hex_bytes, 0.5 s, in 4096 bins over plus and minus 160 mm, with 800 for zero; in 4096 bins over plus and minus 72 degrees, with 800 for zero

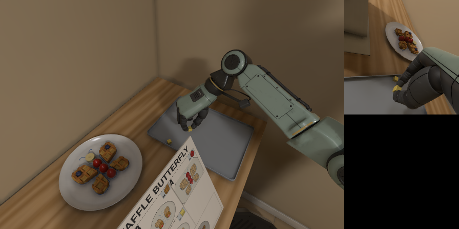R 72 491 388, -1 100 7, -95 1 -30, 2, tips 19 40 149, 22 70 151, 8 53 82, -13 49 73. Base. Camera 593, 1 74 67, 100 -2 0

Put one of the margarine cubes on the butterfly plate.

880EAF7F67D27F55F8FEB800800800800800800800800800800800800800800800
